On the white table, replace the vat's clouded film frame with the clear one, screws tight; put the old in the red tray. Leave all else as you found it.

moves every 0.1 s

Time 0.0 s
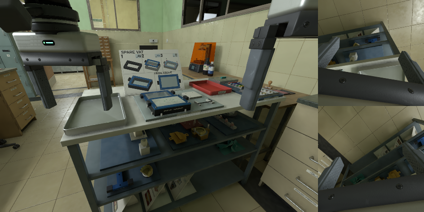C526 R546521289500600500400500508110e602485247 L461530310500600500400500508110e404488268 E504525

hold
R500498500 L500498500
R500493500e500493500 L500493500e500493500
R500487500e500486500 L500487500e500486500
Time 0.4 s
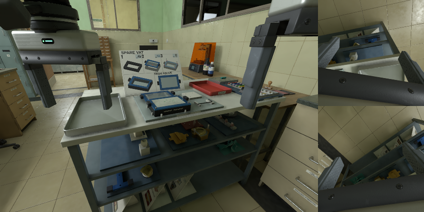C526 R546521288500600500400500508110e602486247 L461530310500600500400500508110e404489268 E504525

R500481500e500481500 L500481500e500481500
R500476500e499479500 L500476500e501479500
R500474500e499478500 L500474500e501478500
R500477500e500479500 L500477500e501478500
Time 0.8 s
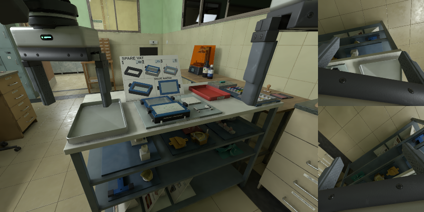C526 R546519289500600500400500508110e601486247 L461529310500600500400500508110e404489268 E504525

R500480500e500479500 L500480500e500479500
R500480500e500479500 L500480500e500479500
R500480500e500479500 L500480500e500479500
R500479500e500479500 L500479500e500479500
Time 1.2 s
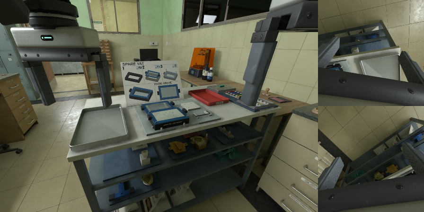C526 R546519289500600500400500508110e601485247 L461529310500600500400500508110e404488268 E504525

R500478500e500479500 L500478500e500479500
R500479500e500479500 L500479500e500479500
R500480500e500479500 L500480500e500479500
R500480500e500479500 L500480500e500479500
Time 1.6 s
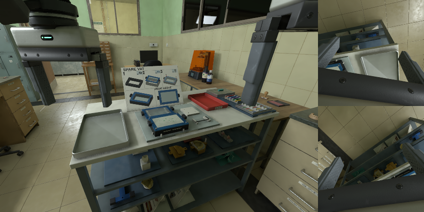C526 R546519289500600500400500508110e601486247 L461529310500600500400500508110e404489268 E504525

R500479500e500479500 L500479500e500480500
R500481500e501480500 L500481500e499480500
R500486500e502481500 L500486500e498481501
R500493500e502488500 L500493500e498488501
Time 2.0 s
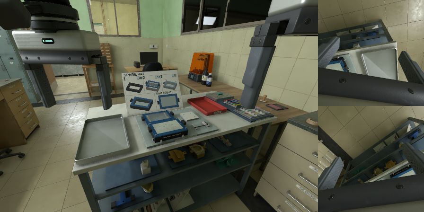C526 R546521288500600500400500508110e602486247 L461530310500600500400500508110e404489268 E504525

hold
hold
L500499500
hold
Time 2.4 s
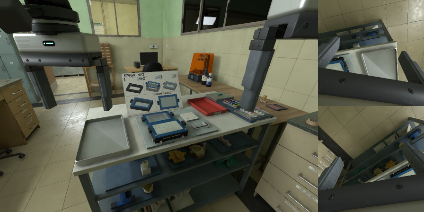C526 R546521289500600500400500508110e602485247 L461531310500600500400500508110e404488268 E504525

R500499500
B500500497
B501500487
B502500472
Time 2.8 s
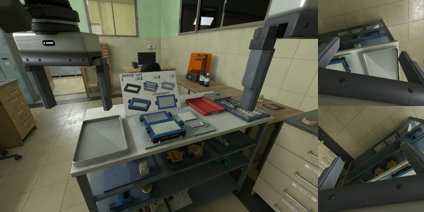C526 R546521289500600500400500508110e602485248 L461531310500600500400500508110e404488267 E504525

R501500500 B502500458
L501500501 B503500446
B503500437
L501500500 B504500430
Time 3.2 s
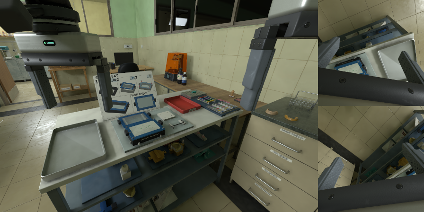C526 R546521288500600500400500508110e602485247 L461531310500600500400500508110e404488268 E504525

R501500500 B504499427
B504499427
B503500430
B503500436
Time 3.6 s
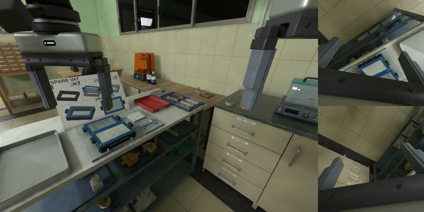C526 R546521288500600500400500508110e601485249 L461531310500600500400500508110e403488266 E504525

B503500445
B502500457
R499500500 B502500470
B501500485
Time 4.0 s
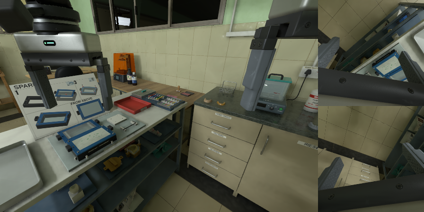C526 R546521288500600500400500508110e602485247 L461531310500600500400500508110e404488268 E504525

L498500500 B504500496
B513500500
B526500500
B539500500
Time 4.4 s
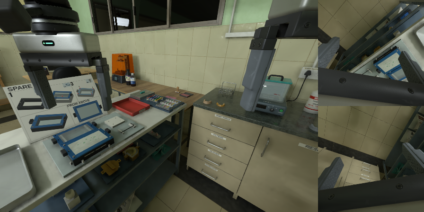C526 R546521288500600500400500508110e602485247 L461530310500600500400500508110e404488269 E504525

B549500500
R500500502 B557500500
B562500500
B564500500
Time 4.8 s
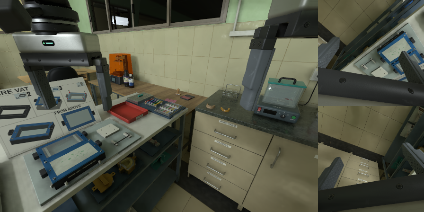C526 R546521289500600500400500508110e602485243 L461531310500600500400500508110e404488265 E504525

B562500500
B558500500
B551500500
B542500500
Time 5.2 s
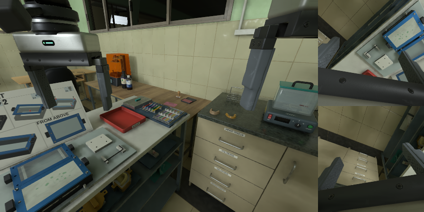C526 R546521289500600500400500508110e602485246 L461531310500600500400500508110e404488268 E504525

B531500500
L500499498 B519500500
B507500501
B501500506
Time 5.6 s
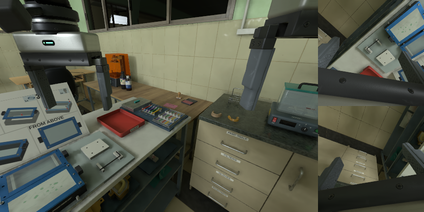C526 R546521289500600500400500508110e602485246 L461531310500600500400500508110e404488268 E504525

B502500516
B506500527
R499501502 B508500537
B510500546
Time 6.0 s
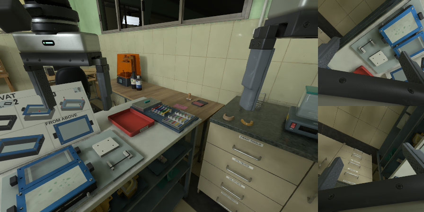C526 R546521289500600500400500508110e602485247 L461531310500600500400500508110e404488268 E504525

L499500499 B512501554
B513501561
R499500502 B514501567
B515501573
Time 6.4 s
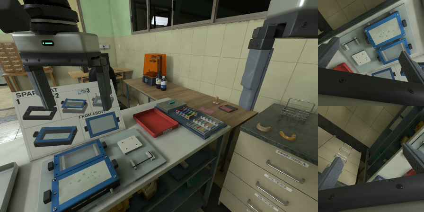C526 R546521289500600500400500508110e602485243 L461531310500600500400500508110e405488270 E504525

B516501577
L499500500 B517501579
B517501581
B516501581
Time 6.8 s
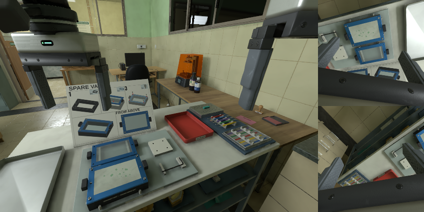C526 R546521289500600500400500508110e602485243 L461531310500600500400500508110e405488270 E504525

B516501579
B516501576
B515501572
B514501567
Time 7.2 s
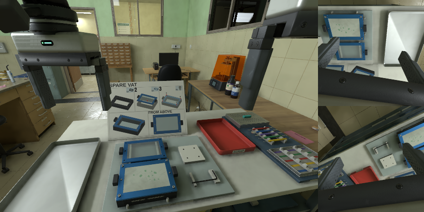C526 R546521289500600500400500508110e602485244 L461531310500600500400500508110e405488269 E504525

B513501561
R500500499 B511501554
L501500500 B509501545
B507500536
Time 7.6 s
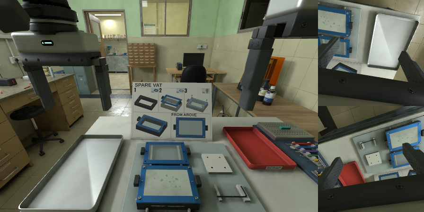C526 R546521289500600500400500508110e602485245 L461531310500600500400500508110e404488269 E504525

B505500526
B503500516
R501500499 L501500500
hold
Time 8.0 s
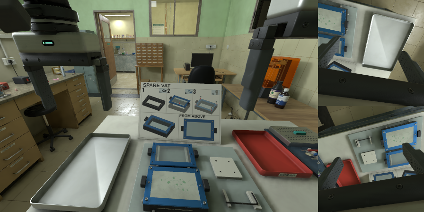C526 R546521288500600500400500508110e602485247 L461531310500600500400500508110e404488268 E504525

hold
hold
hold
E498503
E488522
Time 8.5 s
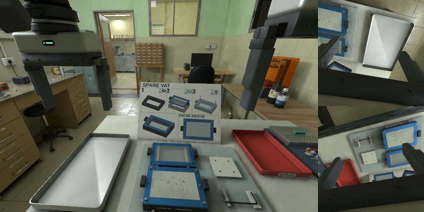C526 R546521288500600500400500508110e602485247 L461531310500600500400500508110e404488268 E504525

E472551
E457579
E451590
E457578
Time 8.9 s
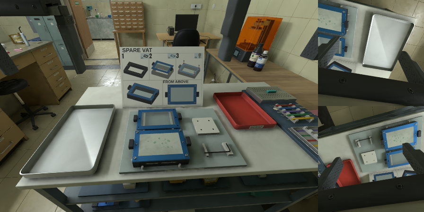C541 R537515296500600500400500494110e598479263 L449524305500600500400500494110e399482255 E496541

hold
hold
hold
hold
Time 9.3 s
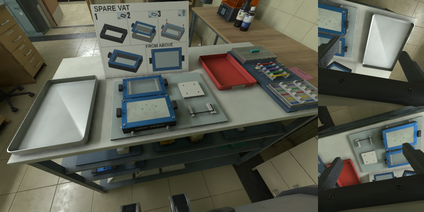C551 R530512301500600500401500485110e594475273 L443521301500600500401500484110e397479247 E490550

hold
hold
hold
R499505501500510500460 L502505502500509500460
R497512502500522500460 L504510505500520500460
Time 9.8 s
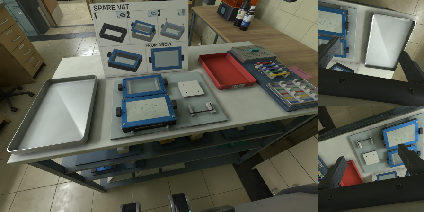C551 R530513301500600500400500495080e594475273 L443522302500600500400500494095e397479248 E490550

R495520503500536500460e500503504 L507517508500532500460
R494525504500547500460e501506509 L509522510500542500460
R494529504500554500463e500505508 L511525511500548500460
R494530504500557500500e498502506 L511526512500550500460e500513520
